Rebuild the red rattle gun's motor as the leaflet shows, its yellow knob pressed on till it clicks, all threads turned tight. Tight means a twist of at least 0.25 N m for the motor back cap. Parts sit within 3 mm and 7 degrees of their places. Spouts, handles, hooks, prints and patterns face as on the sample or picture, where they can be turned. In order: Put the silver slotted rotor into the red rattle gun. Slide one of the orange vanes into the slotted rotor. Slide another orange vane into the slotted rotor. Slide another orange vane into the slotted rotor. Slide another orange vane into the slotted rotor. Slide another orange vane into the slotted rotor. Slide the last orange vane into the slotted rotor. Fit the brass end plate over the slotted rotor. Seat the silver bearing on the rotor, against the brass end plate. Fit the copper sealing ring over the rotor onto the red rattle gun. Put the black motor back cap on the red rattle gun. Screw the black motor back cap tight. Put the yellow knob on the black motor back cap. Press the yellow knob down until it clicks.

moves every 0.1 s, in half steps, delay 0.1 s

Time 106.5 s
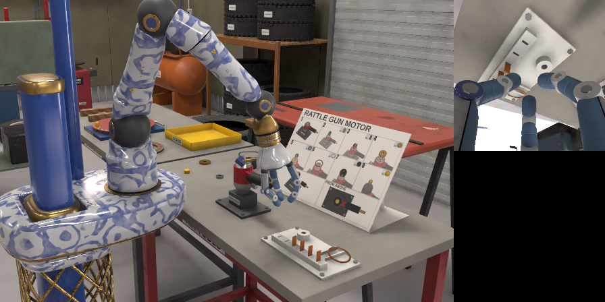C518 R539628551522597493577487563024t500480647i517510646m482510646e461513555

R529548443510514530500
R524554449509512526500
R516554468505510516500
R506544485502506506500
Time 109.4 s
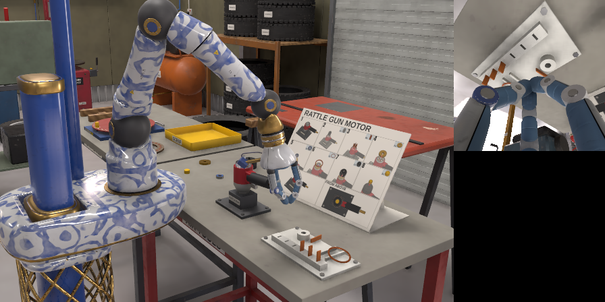C518 R540624552526596492560491579000t500496645i508504646m492504646e460513554

R469450579489448498500t500504498i492496495m507496496
R471454580491448504500t500501500i496499498m503499499
R471456580492446506500t500500499e453486528
R470456583494446505500t500500499i496499498m503499498e456494501
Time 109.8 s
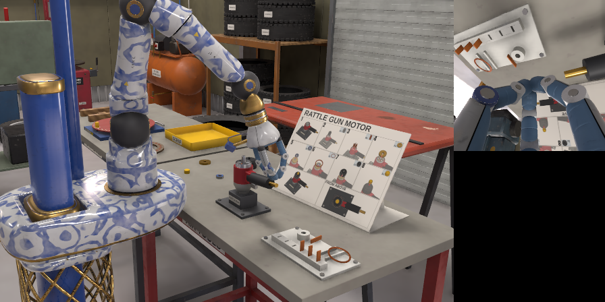C518 R533614568533594494527497596000t500496645i508504647m492504646e448506567

R469458584494446505500
R470460583496448511500
R473464583497450520500
R476472581500454530500e536506491
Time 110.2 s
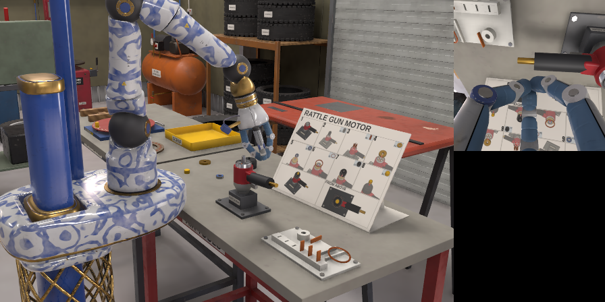C518 R527606585529596500489504599000t500495645i508504647m492505646e441506565

R477480578501458534500t500500501i496499500m503499500
R476494581501458534500m503499501
R477512575499462528500
R483534551499472518500t500498500i497500498m501500499
